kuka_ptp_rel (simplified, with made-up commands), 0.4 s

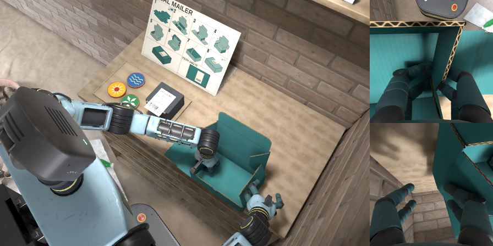R joints -10 16 4 113 36 -58 -106, 500 -237 930, 67 32 -67, -31 94 13, 52, tips 19 -39 131, 19 29 130, -19 40 131, -19 -39 131. L joints 37 2 -62 65 32 -84 -26, 443 -7 816, 1 0 -100, -21 98 0, 0, tips 18 10 128, 19 -3 127, -19 -5 127, -19 8 129. Torso joints 815. Base. Camera 117 -311 1989, 28 38 -88, 79 -61 -1

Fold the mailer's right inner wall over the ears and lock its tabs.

R: PTP_REL {A1 1.92, A2 -3.16, A3 0.41, A4 -2.94, A5 -0.57, A6 -3.07, A7 6.45}
R: GRIP(44.3)
R: SET_thumb({thumb_x 0.0, thumb_y 4.5, thumb_z -0.5})
R: SET_index({index_x 0.0, index_y -13.4, index_z -0.2})
R: SET_middle({middle_x 0.0, middle_y -5.8, middle_z -0.5})
R: SET_ring({ring_x 0.0, ring_y 6.2, ring_z -0.5})
L: PTP_REL {A1 0.00, A2 -0.05, A3 -0.03, A4 -0.01, A5 -0.04, A6 -0.03, A7 0.06}
